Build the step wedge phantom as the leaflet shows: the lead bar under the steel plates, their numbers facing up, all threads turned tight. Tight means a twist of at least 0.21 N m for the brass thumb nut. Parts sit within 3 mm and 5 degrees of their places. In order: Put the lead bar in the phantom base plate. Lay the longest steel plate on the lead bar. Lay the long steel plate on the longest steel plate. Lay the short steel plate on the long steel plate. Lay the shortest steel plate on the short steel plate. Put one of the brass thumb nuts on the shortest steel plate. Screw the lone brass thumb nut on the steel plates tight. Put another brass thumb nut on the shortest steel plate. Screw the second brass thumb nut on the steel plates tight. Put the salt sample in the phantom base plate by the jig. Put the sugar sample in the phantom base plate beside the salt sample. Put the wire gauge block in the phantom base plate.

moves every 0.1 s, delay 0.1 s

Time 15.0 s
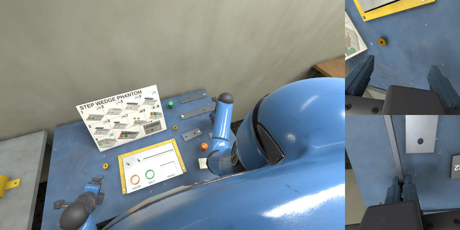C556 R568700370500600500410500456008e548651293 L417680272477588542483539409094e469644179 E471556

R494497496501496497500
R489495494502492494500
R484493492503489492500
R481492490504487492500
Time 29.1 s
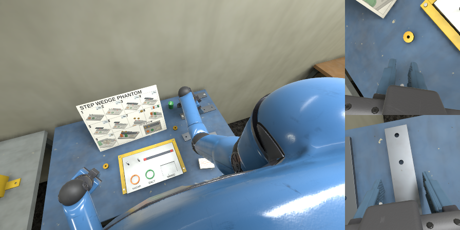C556 R547699399550585518535500406068e534644311 L409681288476588542575544451023e460651196 E471556

R501513499
R501515499501500501500
R501514500
R500509500
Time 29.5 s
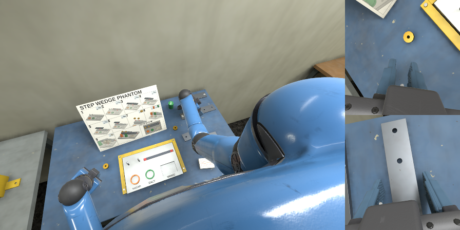C556 R547706399550585519535500406068e534644311 L409681288476588542575544451023e460651196 E471556

R500503500
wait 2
R500500500500500500460
R500500500500500500460
R500500500500500500460
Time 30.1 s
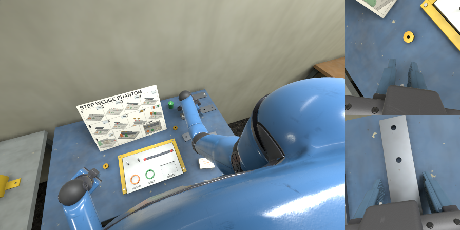C556 R547707399550585519535500406068e534644311 L409681288476588542575544451023e460651196 E471556

hold
R499499501500500500460
R500500500500500500460
R500500500500500500490
R500500500500500500490
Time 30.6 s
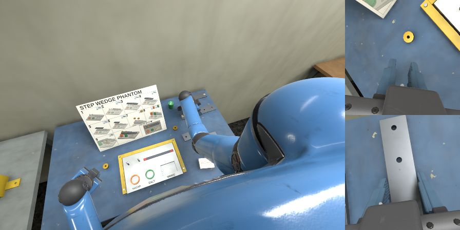C556 R547707399550585518535500406050e534644311 L409681288476588542575544451023e460651196 E471556

R500498500500500500490
R500494500
R500488500
R500481500
R499480499
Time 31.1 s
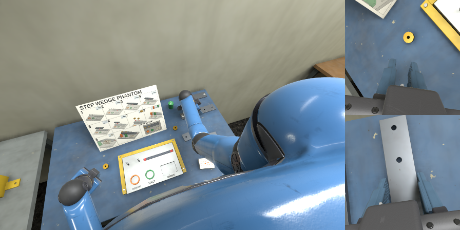C556 R547706399549585518535500406050e534644310 L409681287476588541575544451023e460651195 E471556

R499481499
R499486499
R499492500
R499496500
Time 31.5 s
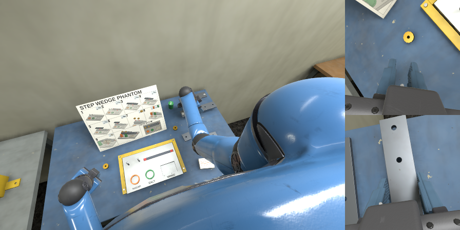C556 R547699399549585518535500406050e534645310 L409681287476588542575544451023e460651196 E471556

hold
hold
hold
hold
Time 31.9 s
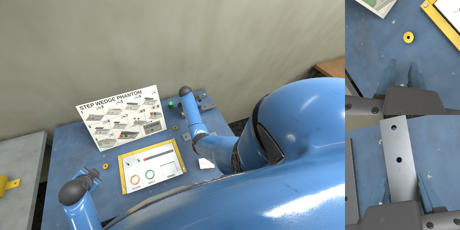C556 R547699399550585518535500406050e534645310 L409681287476588542575544451023e460651195 E471556

R500496499
R500496498
hold
R499497499
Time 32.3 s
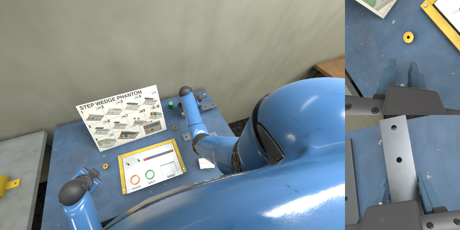C556 R547698399549585518535500406050e534645309 L409681287476588542575544451023e460651195 E471556

hold
hold
R498492497500498500500
R497487493500496500500
R494485486500492500500
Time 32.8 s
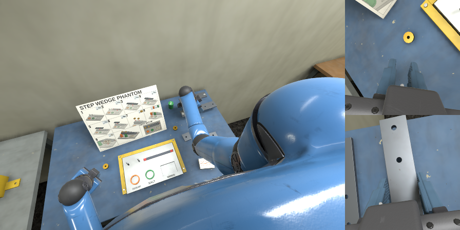C556 R547697398549585519537500407050e534645309 L409681287476588542575544451023e460651195 E471556

R490487480501487499500
R488490475501484499500
R487493473500483500500
R487495473500483500500
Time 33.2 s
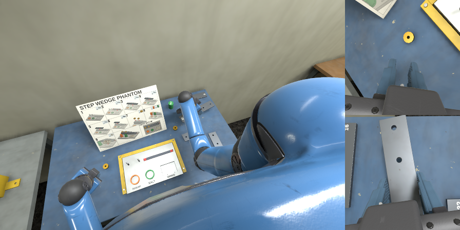C556 R542693389544585530556500417050e535650296 L409681287476588542575544451023e460651195 E471556

R487496473500482499500
R487496473500482500500
R487496473500483500500
R486496473500483500500
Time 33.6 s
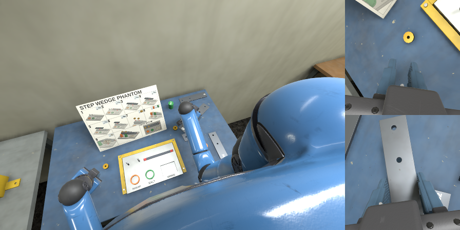C556 R537692377534585541577501436050e539654279 L409681287476588542575544451023e460651195 E471556

R486496473500482500500
R486497473500482500500
R486497473500483500500
R486496474500483500500
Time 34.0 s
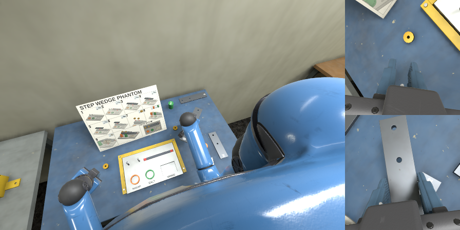C556 R530691365521585549592500460050e544654264 L409681287476588542575544451023e460651196 E471556

R485496475500482500500
R484496476500482500500
R484496477500483500500
R484496478500483500500
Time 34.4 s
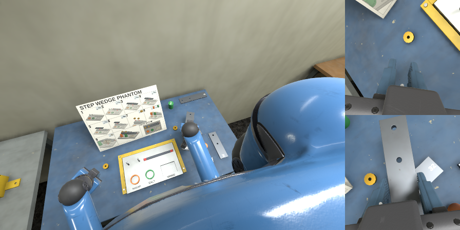C556 R524690355507585552599500487050e549653252 L409681287476588542575544451023e460651196 E471556

R484496478500482500500
R484497478500482500500
R484497479500482500500
R483496481501483500500
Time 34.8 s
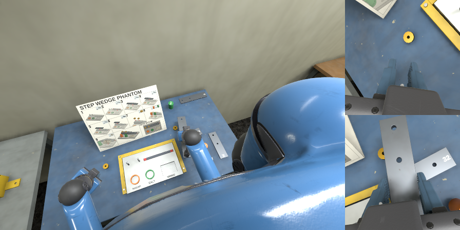C556 R516690345492585552599500515050e554650243 L409681287476588542575544451023e460651196 E471556

R483496481501483500500
R482496482500482500500
R482496482500482500500
R482496483500482500500
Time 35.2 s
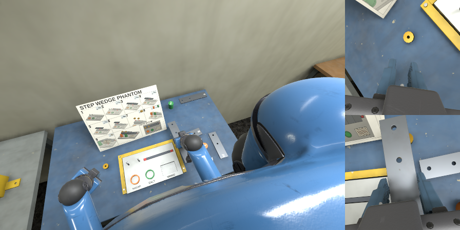C556 R508689337477585548591500542050e558648238 L409681287476588542575544451023e460651196 E471556

R482496484500483500500
R482496485500483500500
R482496485500482500500
R482496486500482500500
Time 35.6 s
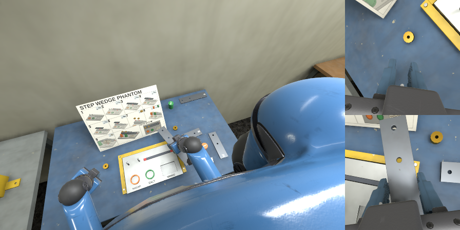C556 R500688330465585540575500566050e561647238 L409681287476588542575544451023e460651196 E471556

R481496487500482500500
R481496488500482500500
R481496489500483500500
R481495490500483501500
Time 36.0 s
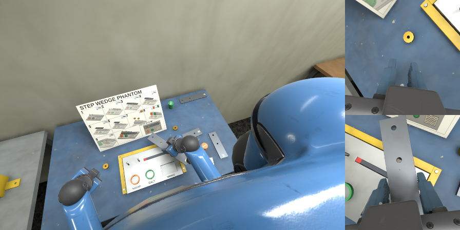C556 R492688324456585528554500584050e561648240 L409681287476588542575544451023e460651196 E471556

R481495491500482500500
R481496491500482500500
R481496491500483500500
R481496492500483500500
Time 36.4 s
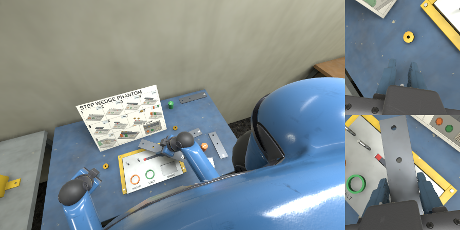C556 R483687320449585514528500596050e558650246 L409681287476588542575544451023e460651196 E471556

R480496492500482501500
R481496492500482501500
R482495492500482500500
R482496492500483500500
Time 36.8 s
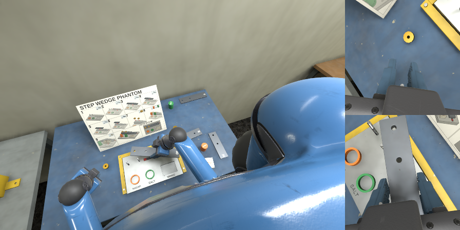C556 R474686316447585500500500600050e554653254 L409681287476588542575544451023e460651196 E471556

R482496493500483501500
R483496493501484501500
R486498494501487500500
R491500496500491500500
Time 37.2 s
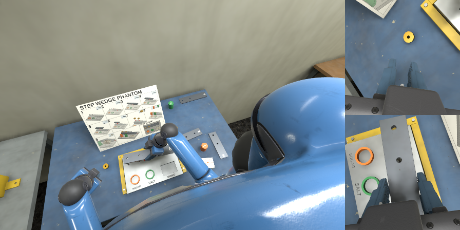C556 R466686313449585486474500597050e549654262 L409681287476588542575544451023e460651196 E471556

R495501497500494500500
R498502499
R500501500
hold
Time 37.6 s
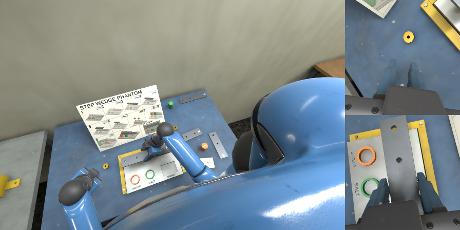C556 R463687312450585483467500594050e546654265 L409681287476588542575544451023e460651196 E471556

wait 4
R501498500
hold
hold
hold
R501499500499500501500
R501500500
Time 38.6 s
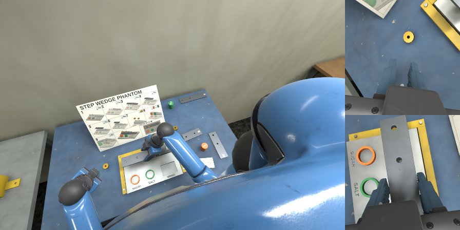C556 R464688312450585483467500594050e546655265 L409681287476588542575544451023e460651196 E471556

R501502501
R500503501
R500503500
R501502500
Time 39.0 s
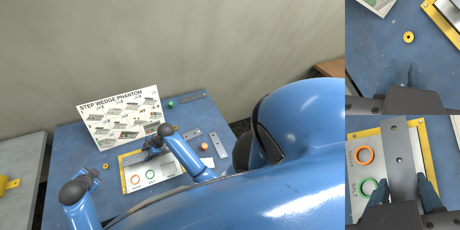C556 R463690313450584482467500594050e546654265 L409681287476588542575544451023e460651196 E471556

R501503500
R501503500
R501503499
R501502499
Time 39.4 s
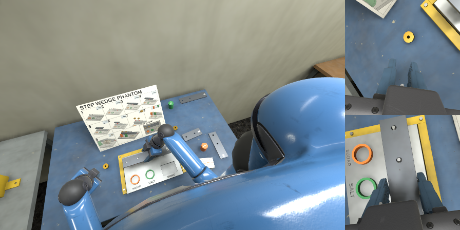C556 R464692313450584482467501594050e546654265 L409681287476588542575544451023e460651196 E471556

R500503500
R500503500
R500502500
R501503500
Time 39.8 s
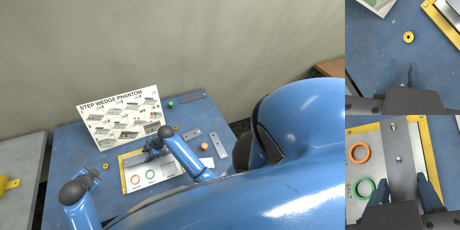C556 R463695313450584482467501594050e547654265 L409681287476588542575544451023e460651196 E471556

R501503500
R501503499
R501503499
R501503500
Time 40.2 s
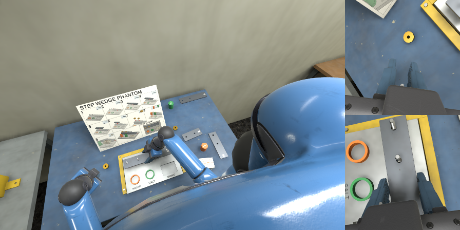C556 R464697313450584482467501594050e547654264 L409681287476588542575544451023e460651196 E471556

R501502500
R500502500
R500503500
R501503500
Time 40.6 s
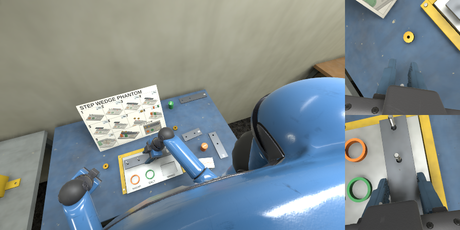C556 R463700313450584482467501594050e547654264 L409681287476588542575544451023e460651196 E471556

R501503500
R501503499
R501502499
R500501500
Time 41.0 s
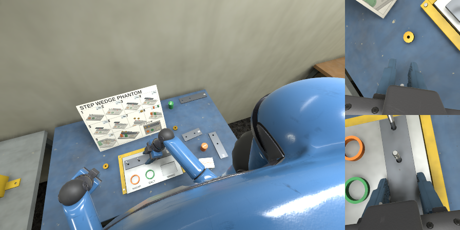C556 R464702313450584482467501594050e547654264 L409681287476588542575544451023e460651196 E471556

R500500500
hold
hold
R501498500
hold
hold
R500498500
R501498500
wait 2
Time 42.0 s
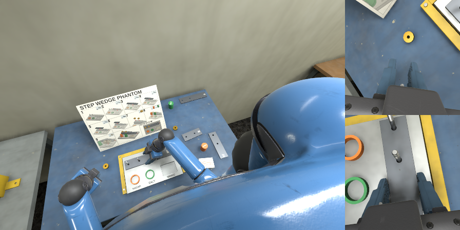C556 R464703313450584482467500594050e547654264 L409681288476588542575544451023e460651196 E471556

hold
R500500500500500500511
hold
hold
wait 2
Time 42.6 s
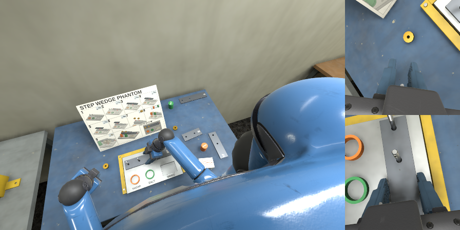C556 R463703313450584482467500594055e547654264 L409681288476588542575544451023e460651196 E471556

hold
R501499499
R502494499
R505490501502501499500
R518487504505504496500
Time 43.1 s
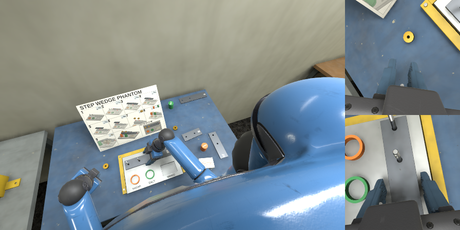C556 R464702313450584482467500594061e547654264 L409681288476588542575544451023e460651196 E471556

R531484507508507494500
R538483509511508493500
R542483510513509492500
R543484510514509492500
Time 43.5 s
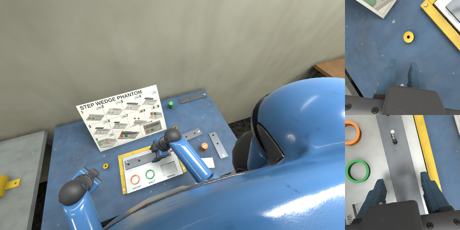C556 R476695316455589497475491596061e553653257 L409681288476588542575544451023e460651196 E471556

R544484511514509493500
R544483511513510493500
R542483510513510494500
R538486509513508495500
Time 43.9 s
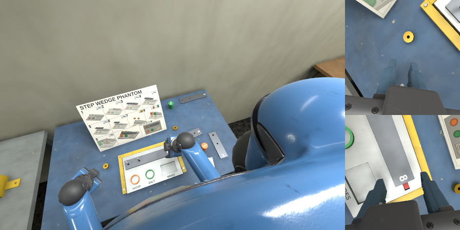C556 R495687321466592521487473596061e560649244 L409681288476588542575544451023e460651196 E471556

R532488508511507496500
R523491506508505497500
R514494504505503498500
R508497502503502498500
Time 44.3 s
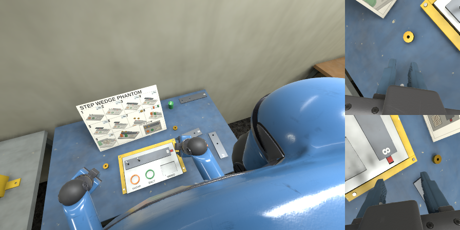C556 R509682324474589539495459591061e563645233 L409681288476588542575544451023e460651196 E471556

R504498502
hold
hold
hold
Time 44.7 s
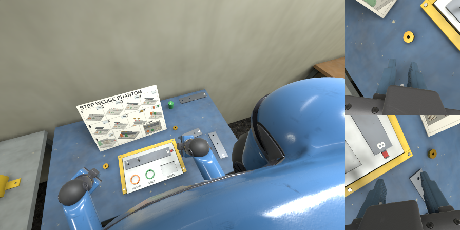C556 R511681325477588542496456590061e563644232 L409681288476588542575544451023e460651196 E471556

B496499495
B487496481
B476492463
B466489450
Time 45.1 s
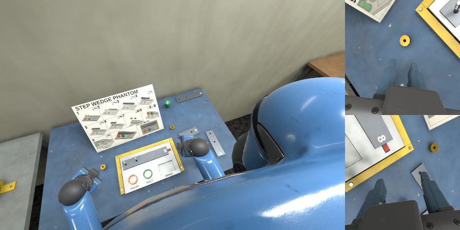C556 R512681324477588541496457590061e564644232 L410682287477588541575543451023e461651195 E471556

B461488443
B461488442
B466490448
B474493461
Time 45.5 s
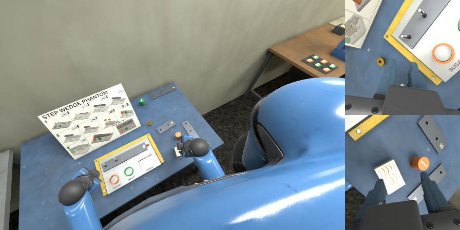C556 R510681325476588542496456590061e559644235 L408680288476588542575544451023e457652197 E471556

B486496478
B497499491
B504499490
B508497480
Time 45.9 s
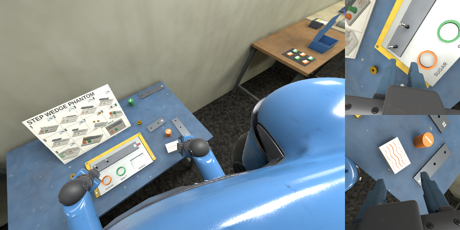C556 R511681325477588542496456590061e563644233 L409681288476588542575544451023e460652196 E471556

B511495469
B513494459
B515493450
B518492442
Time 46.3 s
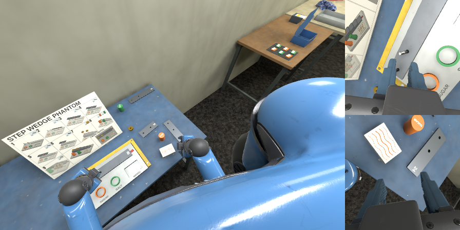C556 R511681325477588542496456590061e563644232 L408681288476588542575544451023e460651194 E471556

B520491435
B522490429
B523490426
B523489424
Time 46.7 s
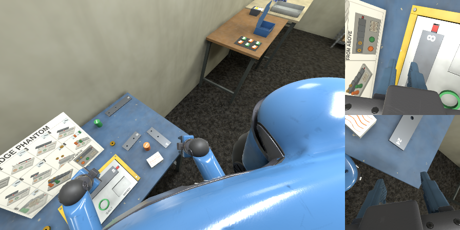C556 R512681325477588542496456590061e564644232 L409681288476588542575544451023e462651193 E471556

L501499500 B523489423
B523489424
B522490427
B521490432
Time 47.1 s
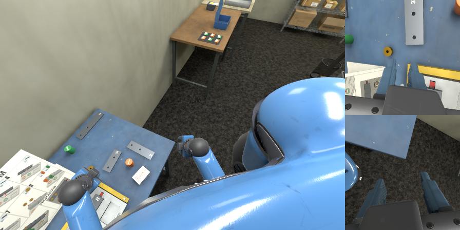C556 R511681325477588542496456590061e563644232 L409681288476588542575544451023e461651193 E471556

B519492438
B517493444
B515494453
B512495463
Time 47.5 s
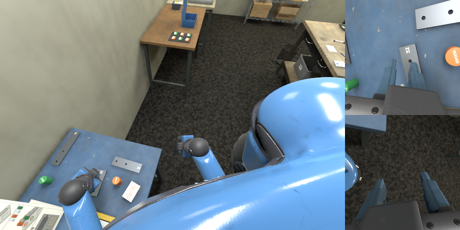C556 R511681325477588541496457590061e563644231 L409681287476588541575544451023e461651194 E471556

B508496473
B505498483
hold
hold
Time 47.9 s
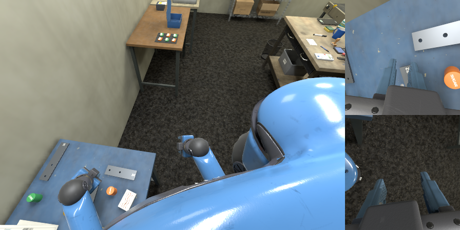C556 R511681325477588541496457590061e563644231 L408681287476588541575544451023e460651195 E471556

hold
hold
hold
hold
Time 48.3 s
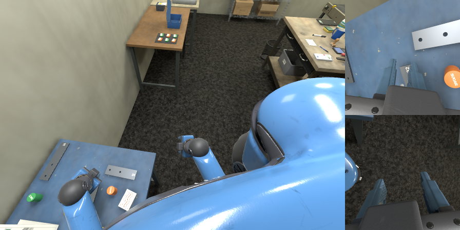C556 R511681325477588542496456590061e563644232 L409681288476588542575544451023e460651196 E471556

E510505
E535516
E563529
E579537
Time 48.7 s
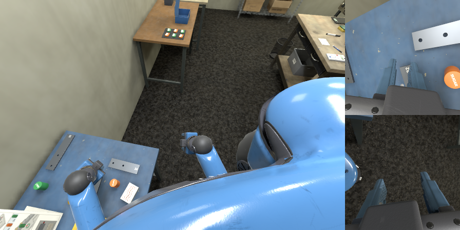C558 R519680324480588543503456590061e563643227 L413680296480588543571544445023e457651200 E476558

E572534
E547522
hold
hold
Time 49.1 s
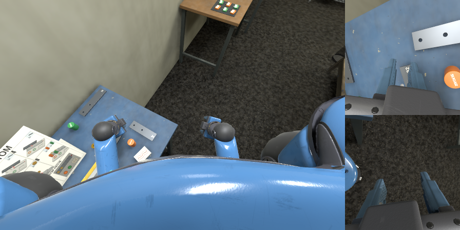C566 R544678318493588547528456585061e559641212 L434678320492588547553544427023e449649216 E492565

hold
hold
hold
hold
L496501504500499499540
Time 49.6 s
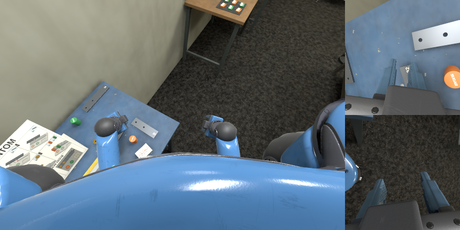C566 R545678317494588547530456585061e559641212 L436678321493588548551544426023e449649217 E493566

L490503509500498497540
L481506517500497495540
L472508524500496493540
L467510530500495491532
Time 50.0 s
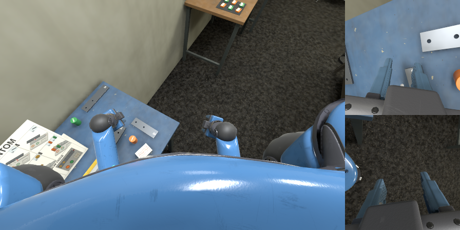C566 R545678317494588547530456585061e558641212 L429680327497588547557541428043e450650222 E493566

L464511532500494490500
L463511532500493490500
L463510532500493490500
L463510532500494490500
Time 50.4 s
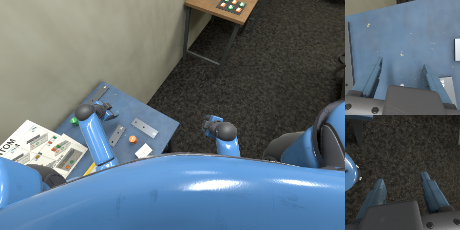C566 R545678317494588547530456585061e559641211 L413685340506588548569531434067e446652241 E493566

L463510532499494490500
L463510532499494490500
L463510533499494491500
L463511533499493491500
